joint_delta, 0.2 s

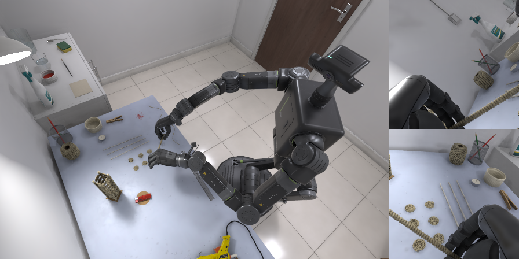R joints 75 3 -80 56 -128 49 -120, 640 95 124, -3 35 -94, 100 9 0, 3, tips 14 37 124, 20 54 126, 4 54 125, -13 54 121, -28 51 109. L joints 31 31 -26 100 -1 -49 27, 634 262 173, 60 17 -78, -80 15 -58, 2, tips 15 -37 124, 21 -54 126, 3 -54 125, -13 -49 122, -28 -50 109. Torso joints 287. Camera 444 640 1064, 3 -56 -83, -98 -18 9

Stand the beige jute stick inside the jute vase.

R500500500500500500500503t500499500i500502500m500502500r500502500l500502500 L500499500500499500501498t502481493i499512495m501504498r501504499l500499500
